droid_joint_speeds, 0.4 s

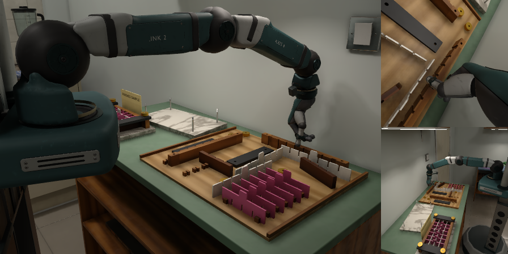R joints -18 79 34 59 -85, 734 179 878, 23 -55 -80, -9 81 -59, 0, tips 59 50 112, 20 39 113, 5 40 110. Torso joints 703. Base. Camera 108 -608 1254, 28 90 -33, 95 -30 -1

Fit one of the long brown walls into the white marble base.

[0.00, 0.06, -0.06, 0.00, 0.00, 1.00, 0.000, 0.000, 0.000, 0.000, 0.004, 0.003, 0.000, 0.000, 0.000, 0.000, 0.000, 0.000, 0.000]
